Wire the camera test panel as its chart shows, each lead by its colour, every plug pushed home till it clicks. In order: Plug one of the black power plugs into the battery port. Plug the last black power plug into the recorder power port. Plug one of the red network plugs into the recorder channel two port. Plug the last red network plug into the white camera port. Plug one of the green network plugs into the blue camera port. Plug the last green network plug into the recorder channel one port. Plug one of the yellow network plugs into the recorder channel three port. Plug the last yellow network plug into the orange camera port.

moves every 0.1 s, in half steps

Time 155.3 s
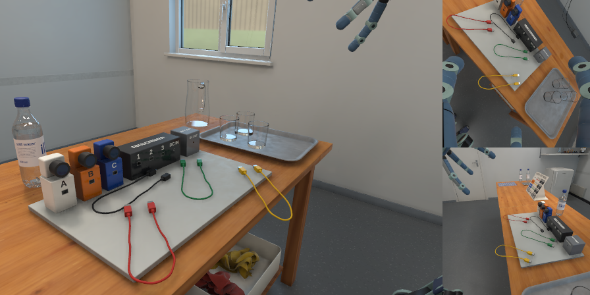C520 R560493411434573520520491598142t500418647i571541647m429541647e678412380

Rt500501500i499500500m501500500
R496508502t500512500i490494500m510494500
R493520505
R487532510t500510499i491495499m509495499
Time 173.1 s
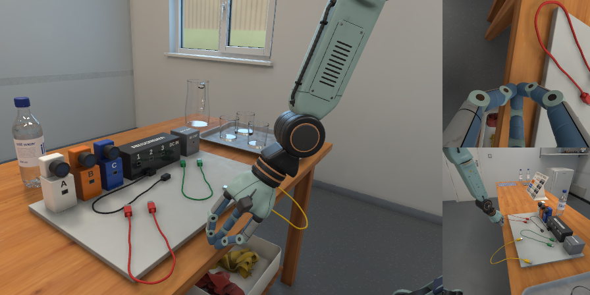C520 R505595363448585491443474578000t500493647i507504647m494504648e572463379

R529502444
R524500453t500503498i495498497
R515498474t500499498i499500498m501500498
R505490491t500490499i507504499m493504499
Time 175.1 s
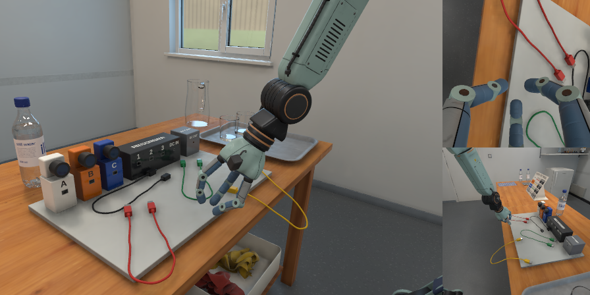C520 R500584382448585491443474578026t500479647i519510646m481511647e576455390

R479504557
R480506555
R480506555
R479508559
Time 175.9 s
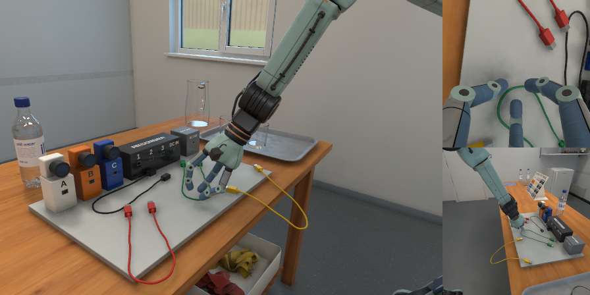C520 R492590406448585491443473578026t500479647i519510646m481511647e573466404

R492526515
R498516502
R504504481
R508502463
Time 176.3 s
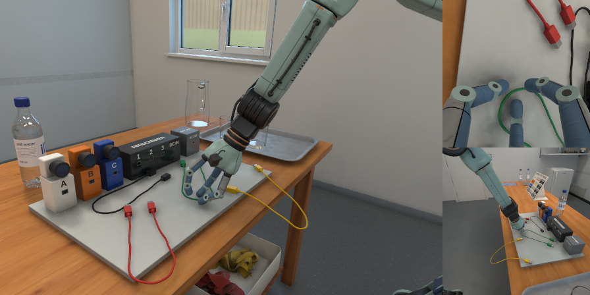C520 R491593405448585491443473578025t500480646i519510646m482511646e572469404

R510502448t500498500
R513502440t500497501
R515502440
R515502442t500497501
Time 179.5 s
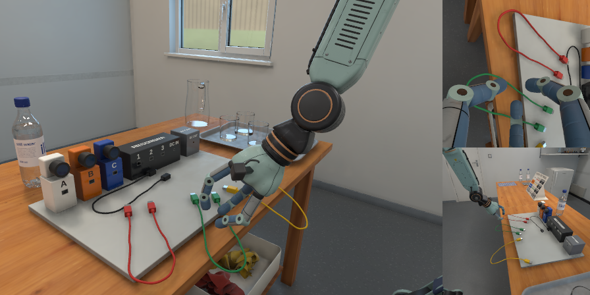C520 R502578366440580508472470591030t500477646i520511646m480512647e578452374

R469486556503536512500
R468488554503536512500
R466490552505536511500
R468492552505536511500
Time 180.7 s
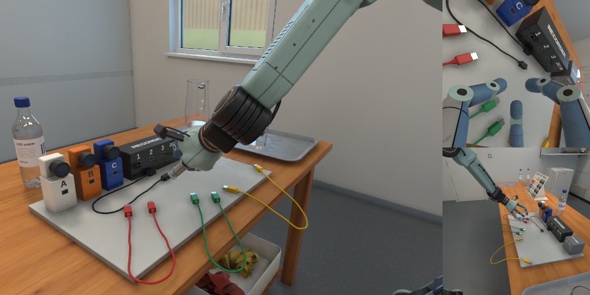C520 R480572404455562564552461576030t500477646i520511646m480512647e569470375

R461496559511532507500
R467496556509528507500
R480498535504516503500
R493500511502506502500
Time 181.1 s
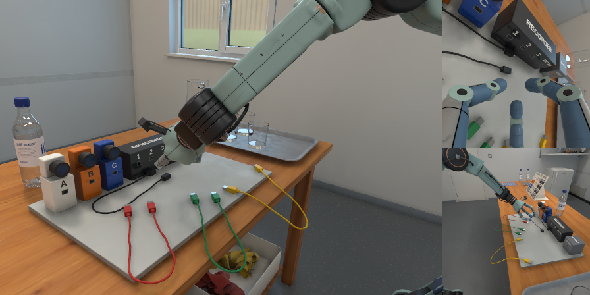C520 R475571413465558573565459564030t500477646i520511646m480512647e565482377

hold
hold
hold
hold
R502500502 B501501500
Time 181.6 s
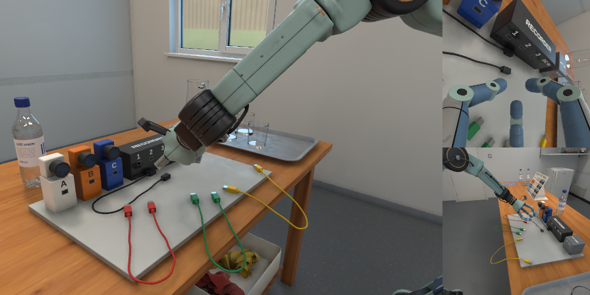C520 R475571413464558574566459564030t500477646i520511646m480512647e565482377

R504498503 B501503500
R505500505 B501504500
R507500505 B501504500
R511500505 B502505500
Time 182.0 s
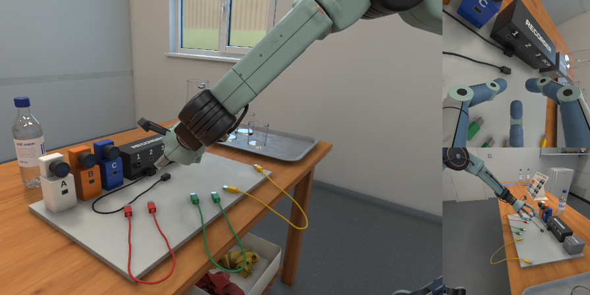C520 R475571413464558574565459564030t500477646i520511646m480512647e564481377

R511498507 B503506500
R511500507 B503507500
R513502508 B503507500
R515500510 B503508500
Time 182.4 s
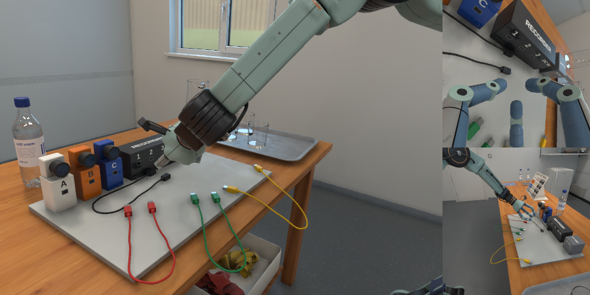C520 R475571413464558574565459564030t500477646i520511646m480512647e562478376

R516498512 B504509500
R518500512 B504510500
R520502512 B504511500
R520500514 B505512500
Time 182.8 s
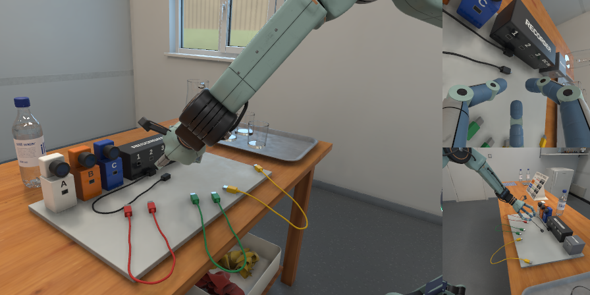C520 R475571413464558573565459564030t500477646i520511646m480512647e559475375

R522498513 B505512500
R522500515 B505512500
R524502515 B505513500
R524500515 B505514500
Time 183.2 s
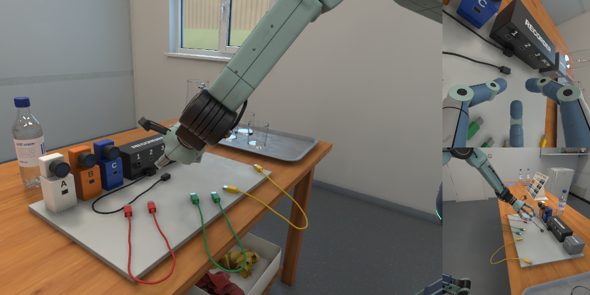C520 R475571413464558573566459564030t500477646i520511646m480512647e555472374

R524500517 B506514500
R524500517 B506514500
R526500519 B506515500
R528500519 B506516500
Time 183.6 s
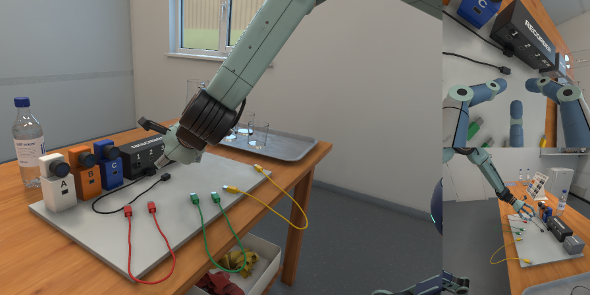C520 R475571414464558573565459564030t500477646i520511646m480512647e551468372

R528500517 B506516500
R526500517 B507516499
R529500521 B507516499
R529500521500500500500 B506516500
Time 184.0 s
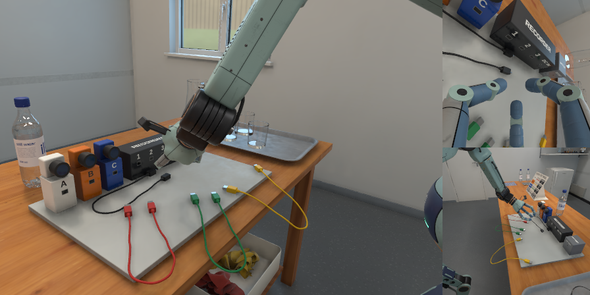C520 R475571414464558574566459564030t500477646i520511646m480512647e546465371

R528498519 B506516500
R528500517 B506516500
R528500519 B507516500
R526500519 B507515500
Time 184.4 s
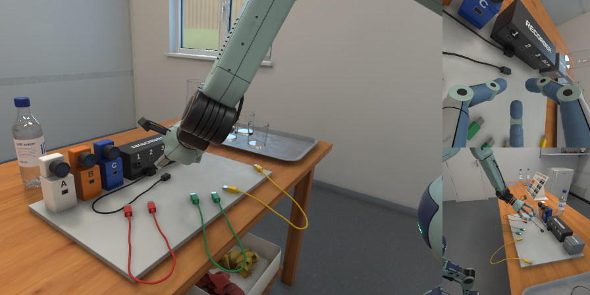C520 R475571413464557574565459564030t500477646i520511646m480512647e542461370

R526500519 B506515500
R528500519 B506515500
R528498519 B506516500
R526500519 B506515500
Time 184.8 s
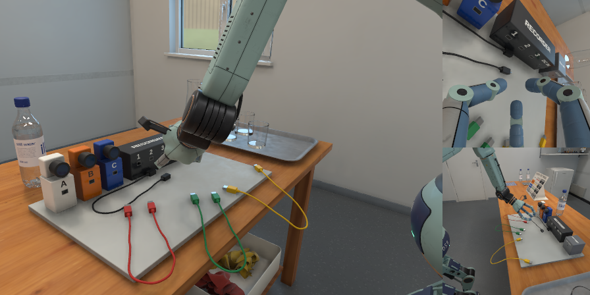C520 R475571414464557574566459564030t500477646i520511646m480512647e538459369

R524502517 B506515500
R524500515 B506514500
R524500517 B505514500
R522500515 B505513500
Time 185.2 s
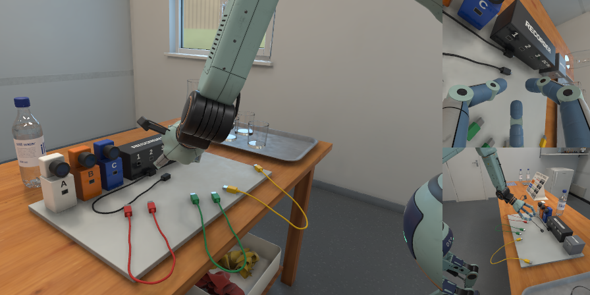C520 R474571414464557574565459564030t500477646i520511646m480512647e533457367

R524498513 B505512500
R522500513 B505511500
R520500514 B505511500
R518500514 B504511500
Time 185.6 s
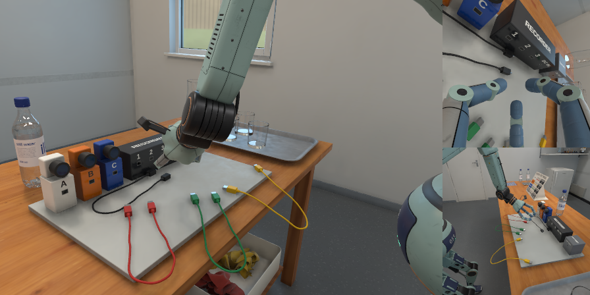C520 R475571414464557574566459564030t500477646i520511646m480512647e530456367

R515500510 B504510500
R517500510 B503509500
R515500510 B503508500
R513500508 B503507500
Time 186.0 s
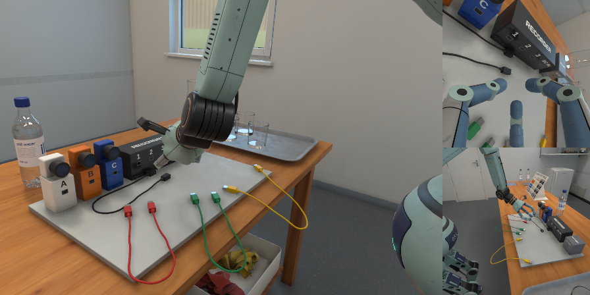C520 R475571413464557574565459564030t500477646i520511646m480512647e528455366

R511500507 B503506500
R509500507 B502505500
R507500505 B502504500
R506500503 B501504500
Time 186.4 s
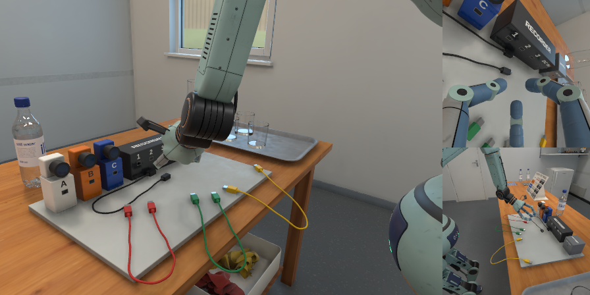C520 R474571413464557574566459563030t500477646i520511646m480512647e526454366

R504500503 B501503500
hold
R502500502 B501501500
hold
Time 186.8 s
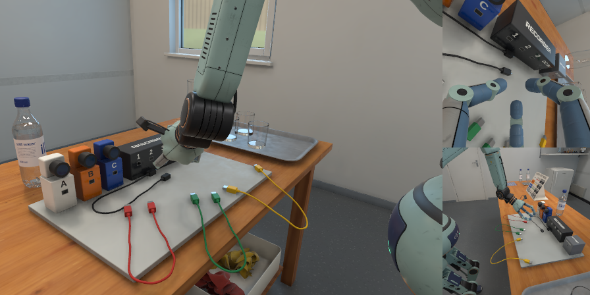C520 R474571413464557574566459563030t500477646i520511646m480512647e525454365

hold
hold
hold
R491502505500510500500
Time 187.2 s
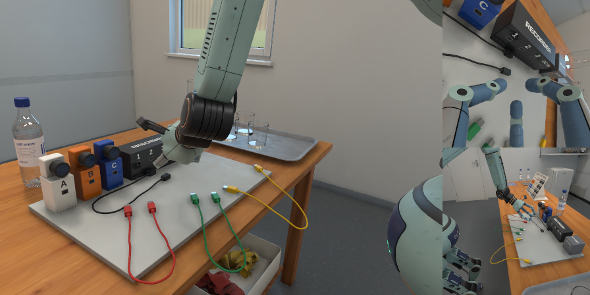C520 R474571413464557574566459563030t500477646i520511646m480512647e525454365

R479504511498520500500
R473508513498526498500
R472508516498532498500
R472510516498534498500
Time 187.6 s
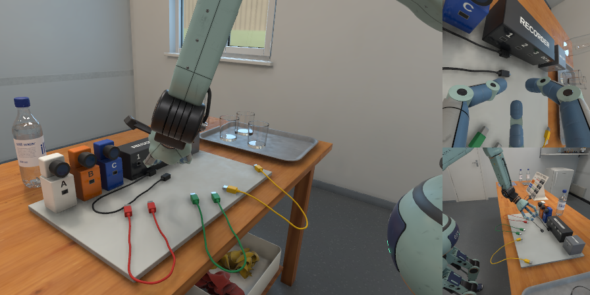C520 R469573417479559578576460550030t500477646i520511646m480512647e522459364

R473512513498534500500
R476512515498536500500
R480514515496534500500
R482518514496534500500
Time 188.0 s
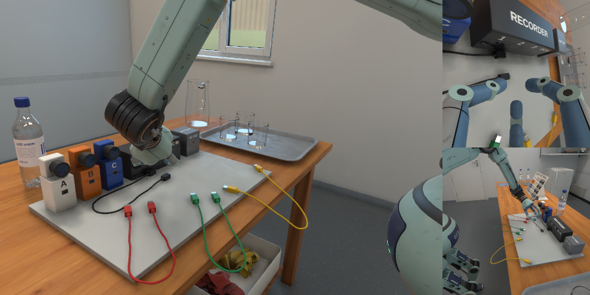C520 R465575419498560580586460532030t500477646i520511646m480512647e517469364

R484520514498534500500
R486522514498534500500
R488524516498534500500
R492526515498534500500
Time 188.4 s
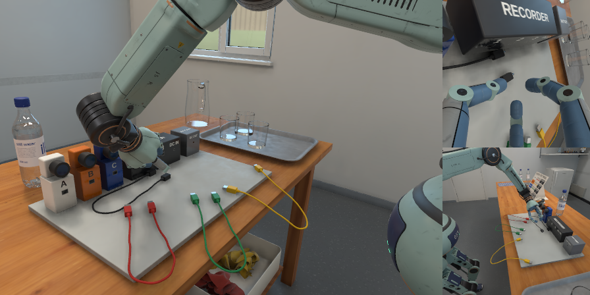C520 R462580422518562576591461510030t500477646i520511646m480512647e513484366

R496528515498532502500
R499526512498526502500
R501520508498520500500
R500512504
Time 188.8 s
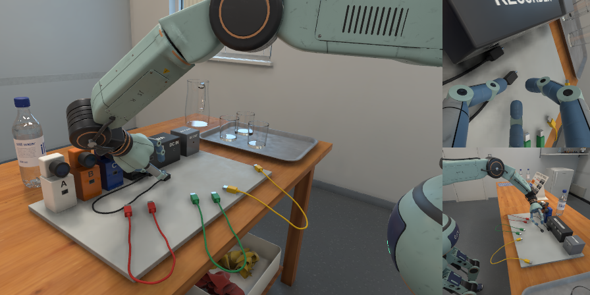C520 R462586425535564568592461489030t500477646i520511646m480512647e512499368

hold
hold
hold
R508506513t500502499i498499499m503498499
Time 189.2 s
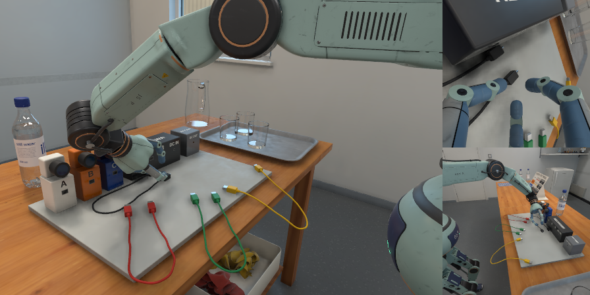C520 R462586425536564568592461488030t500477646i520511646m480512647e512500369

R513514527500502500500t500505498i493496497m507495497
R514520533t500501500i498499500m502498499
R514526531t500503499i496497498m504497498
R508528519t500497502i503502502m497502502
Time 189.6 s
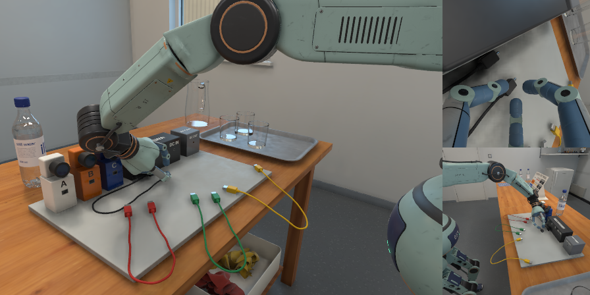C520 R465590431536564567591461488021t500480646i516509645m484509645e512502372

R505526507t500499501
R502516502i503502502
hold
R500504500t500498501
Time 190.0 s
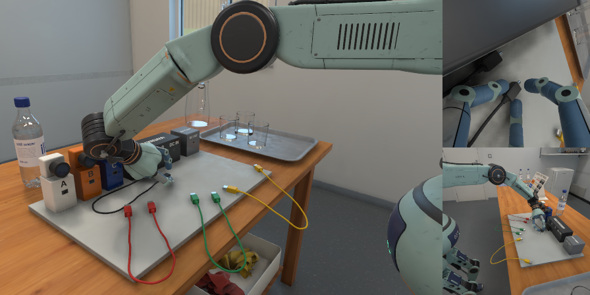C520 R465594432536564568591462487025t500480646i518511647m482510647e513505373

hold
R502504500
Rt500497501
Rt500503501i496497500m504497500
hold
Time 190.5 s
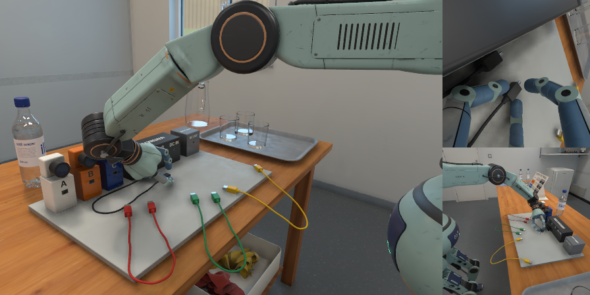C520 R465594432536564568592462488025t500481646i518511647m482511647e513505373

Rt500504501i495497500m505497500
R500502500500500500500t500499501i495497500m501499500
Rt500508496i489494494m512493493
Rt500517490i479488485m523486484
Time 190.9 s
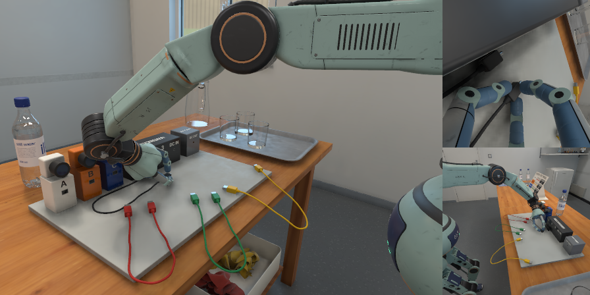C520 R465594432536564568592462488015t500484647i512507647m485509647e513506373

Rt500520488i478488482m526483481
R500492500t500515492i489493492m519485487
R500484500t500517490i488493492m522483483
R500472500t500516491i492495495m520483485
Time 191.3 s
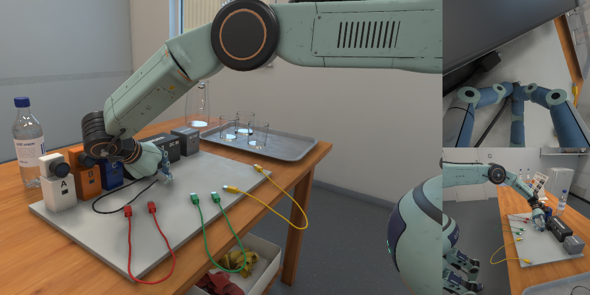C520 R465592432536564568592462488006t500486645i503502640m488509646e513504373

R500466500t500515492i493496496m519484486
R500476500m519483486
hold
hold
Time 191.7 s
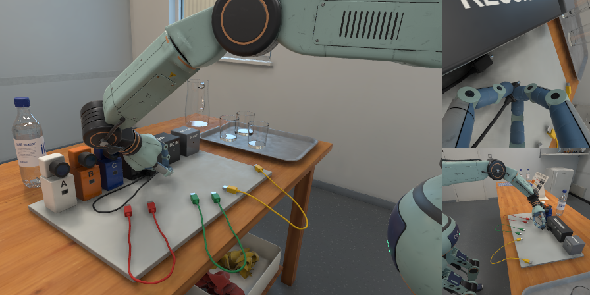C520 R466588432536564568592462488006t500486645i503502641m488509646e513499373

hold
R510484503500492500500t500517490i492496495m520481484
R523470509502484500500t500518490m520480483
R544470517502478500500t500519489i490495494m522479482
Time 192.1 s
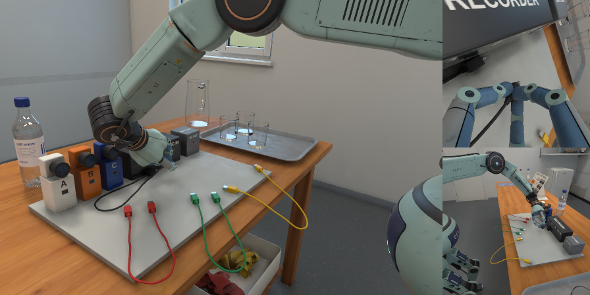C520 R469584434530563571592462495005t500486645i503501640m487509646e514491373

R561482523502472498500t500518490i492496496m520480483
R572488526504468500500
R574494529504466500500
R574494529502466498500
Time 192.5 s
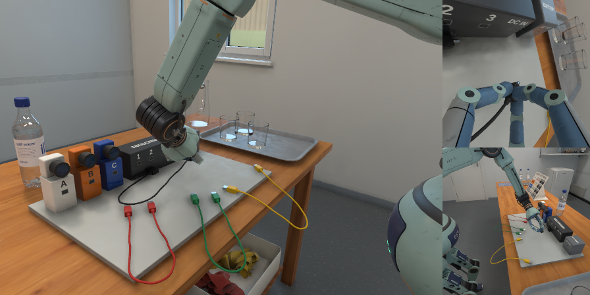C520 R484581440512561578591461516005t500486645i503501641m487508646e520472377

R570492530502466498500t499518489i493497495m520479482
R566492530504466500500
R562492527504468502500t499519489i494498496
R559492525502468502500
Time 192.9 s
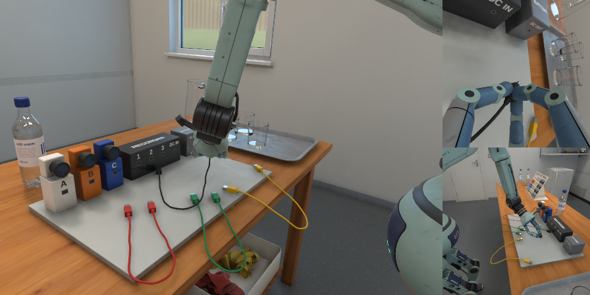C520 R497579447492559581584460537005t500486645i503501641m487508646e527462384

R557492525502468500500
R556494527504468500500i495498497
R552496532504468502500t499521487i494497496m522478480
R545498541502468504500t499520488i495498497m521478481
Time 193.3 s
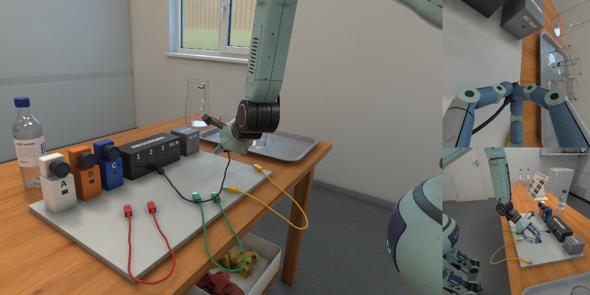C520 R509578453473557578573459555005t500486645i503501641m487508646e536458394

R536502550502466502500t499521487i494498497m522477480
R515506559502464502500t499523485i491496495m525476476
R494508565502462504500t499526482i489494492m528474472
R469512560502462504500t499527481i487494491m529474470
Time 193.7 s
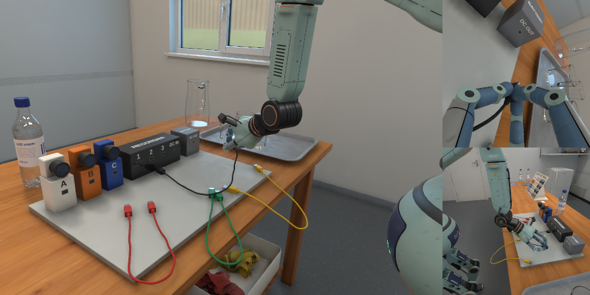C520 R510580466453555569557459571005t500487645i502501641m487508646e547460408

R448514551504462503500t499527482i488494492
R433516542504462503500
R426518537502464504500t499525483m528474472
R435518532500470504500
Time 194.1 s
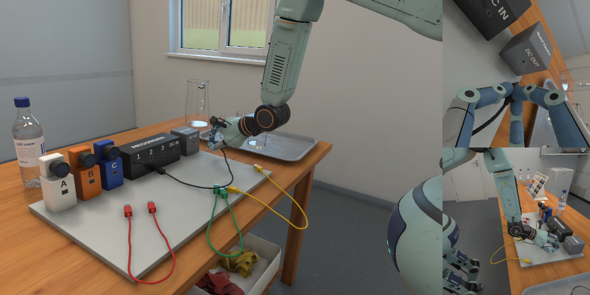C520 R496583474435552556538459583005t500487645i502501641m487508646e550467415

R451516526502478504500t499526482i489495493m528473471
R472508516502486502500
R489502505
Rt499524484i493497495m525474474
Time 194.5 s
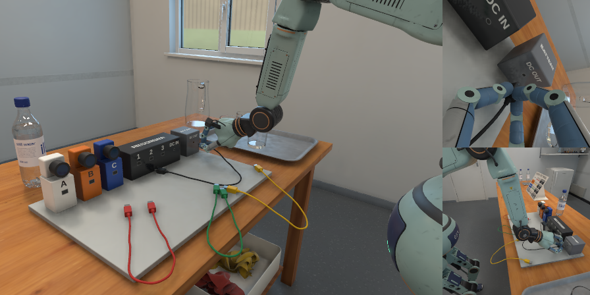C520 R491585477431551551531458585005t500487645i502501641m487508646e550472418

Rt499519489i500501501m519476482
R496500500t499520488m520476480
R488496503502498504500t499521487m521476479
R481492508505496507500t499521487
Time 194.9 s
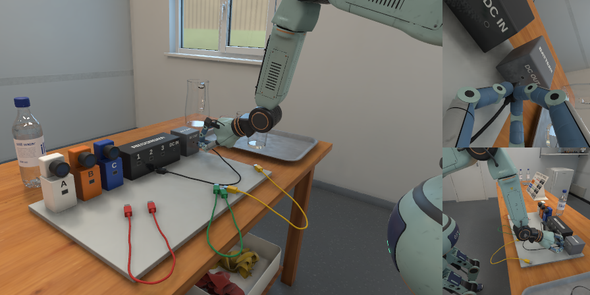C520 R489584477429549551531458585006t500486645i503502642m487508646e550473418

R483496510505496505500
R493502507
R497504506
R497504506
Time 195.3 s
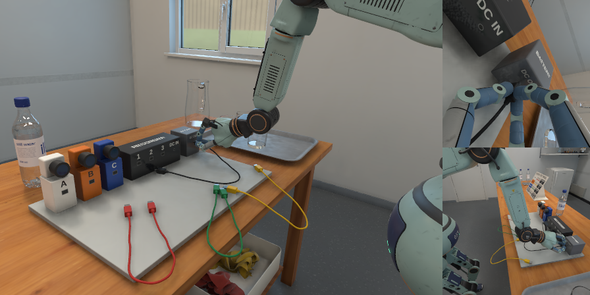C520 R487584479428547550531457585006t500486645i503502642m487508646e550475419

R497504506
R495502505
R493498505t499522486i498498499m523475478
R491500505t499525483i494497496m526474474
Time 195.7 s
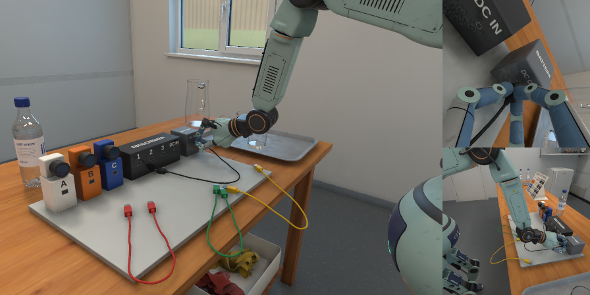C520 R487585480428547550531457585006t500487645i503502642m487508645e550476419

R487500508t499527482i491495494m529473471
R483500510t499526482i490494493
R481502512t499525483m528473472
R481502512t499525483i491494494
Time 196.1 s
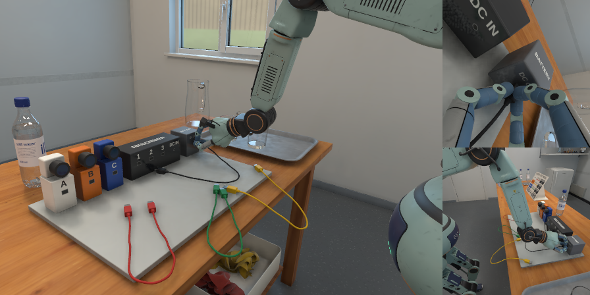C520 R485585481428548550531457585005t500487645i503502641m487508645e549476419

R483502510t500524485i480488481m531481475
hold
hold
R494502503t500512494i490493492m517489490
R500502500t500499500i500500501m500499500
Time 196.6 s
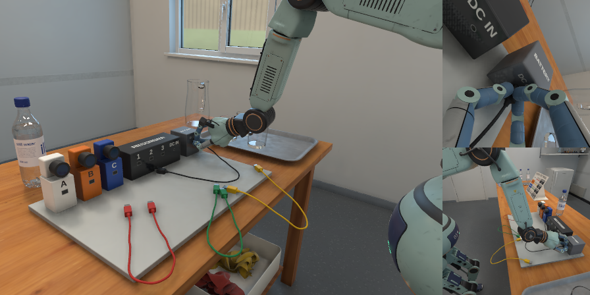C520 R485584481428547550531457585005t500487644i502502641m488509645e549476419

R500500500t500498500i502501500m498500500
Rt500496500i504502501m496501500
hold
hold
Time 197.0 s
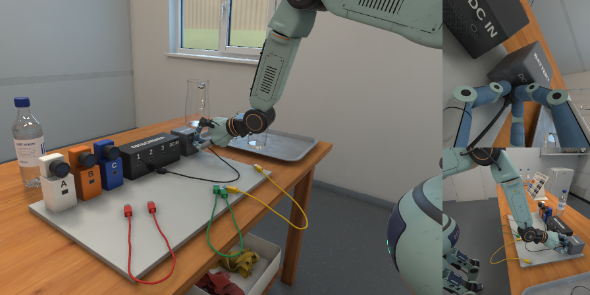C520 R485584481428547550531457585011t500483645i505503642m485511646e549476419

R500500500t500501500i501501500
Rt500500501i505503501m499499500
R504498498t500497501i510505503m497500500
R517482488t500495501i511506503
R529466474500496498500i508504503m497501501
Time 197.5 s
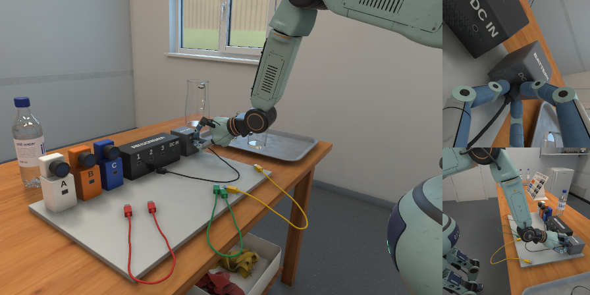C520 R486583480428547550531457585022t500480646i514508644m482511646e550474418

R524460449500490498500t500497501i505503502
R509464426498486496500
R488478415497482494500i502501501
R469492411497478494500
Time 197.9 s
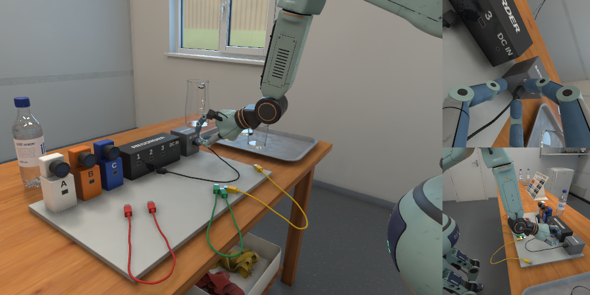C520 R488576465425550543521457588029t500477647i519511646m480511647e551463414

R457506415497478494500
R452514417498478496500
R451528425498478496500
R450538438497480494500
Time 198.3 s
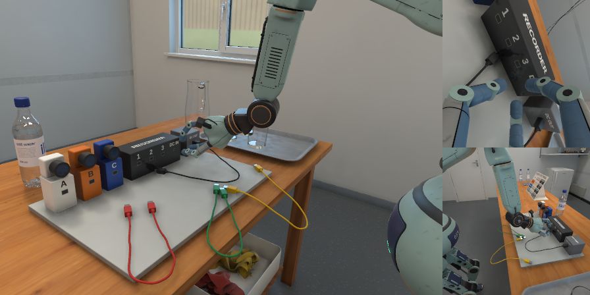C520 R479579447421553530506458590029t500477647i519511647m480511647e545463408

R457542461498486496500
R472540483500490498500
R485526494
hold
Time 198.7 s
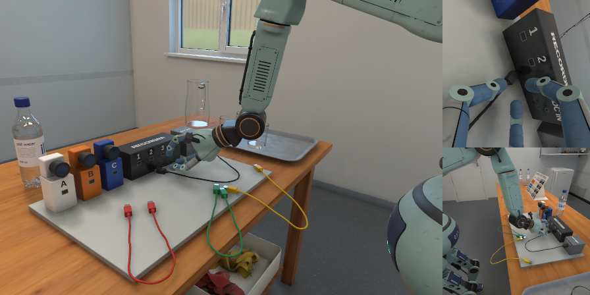C520 R472587441420555523498458591029t500477647i519511647m480511647e540470408

hold
hold
R484504504500498500500t500501500i499499500m501499500
R469508508500496500500t500505498i495497498m506497498
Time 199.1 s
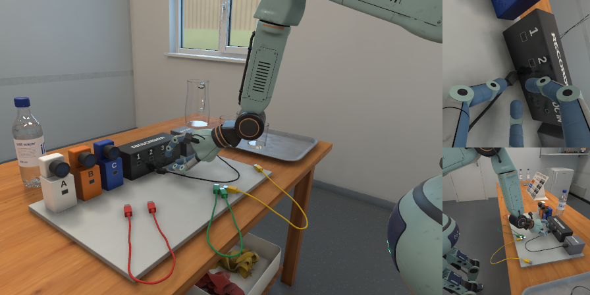C520 R470587442420555523497458591029t500477647i519511647m480511647e539471408

R463514511500496500500t500501500i499499500m501499500
R467520510500496500500
R476526505t500503499i496497498m504497498
R486524502t500499500i500501500m501500500
